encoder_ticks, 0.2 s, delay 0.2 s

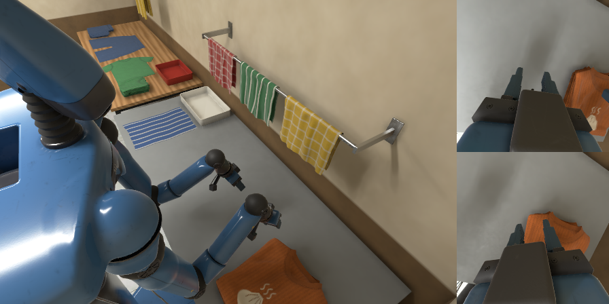R joints -11 9 119 -2 -102 -26, 537 -138 211, 43 4 -90, 53 -82 22, 42. L joints -18 8 120 -5 -102 23, 521 92 212, 44 -6 -90, 10 -99 11, 42. Torso joints 737. Base. Camera 124 -536 1133, 35 63 -70, 87 -49 -1
1925,2150,3397,2020,887,1753,42,1844,2140,3410,1994,886,2311,42,737,0,0,2048

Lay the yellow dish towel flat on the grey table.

1928,2139,3401,2027,935,1678,42,1849,2130,3411,1993,939,2174,42,737,0,0,2048
